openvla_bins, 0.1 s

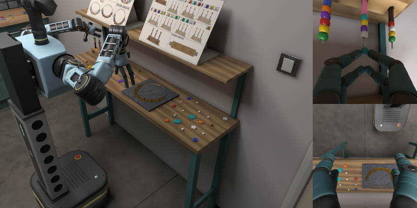R -165 -121 1256, -1 81 58, -68 -43 59, 112, tips 19 -66 131, 19 66 131, -19 66 131, -19 -66 131. L -423 -519 1954, 44 3 90, -85 -31 43, 9, tips 18 12 131, 19 -13 131, -19 -7 129, -19 7 129. Base. Camera 1706, 1 -81 -58

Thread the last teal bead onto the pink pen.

128 128 128 128 128 128 255 128 128 128 128 128 128 128 128 128 128 128 128 128 129 128 128 128 128 0 128 128 128 128 128 128 128 128 128 128 128 128 128 128 128
